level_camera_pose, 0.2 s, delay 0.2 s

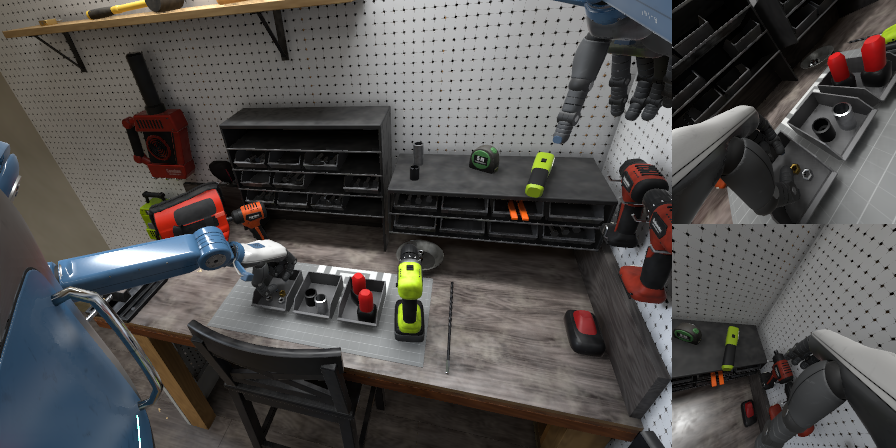R 412 259 598, 0 100 0, 88 0 48, 136, tips 21 -16 175, 30 148 177, 6 149 178, -18 150 173, -40 147 146. L -250 748 763, 5 100 6, -64 8 -76, 11, tips 24 -43 154, 25 -90 156, 9 -61 102, -14 -58 91, -31 -56 83. Camera 791, -6 58 81, 99 11 0
R603565399500600500588500548136t500500500i500500500m500500500r500500500l500500500 L437687441505600506436508424011t500500500i500500500m500500500r500500500l500500500

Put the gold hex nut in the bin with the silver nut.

R603565399500600500588500547136 L437665441505600506436508424010i500501500m500499503r500501502l501499501
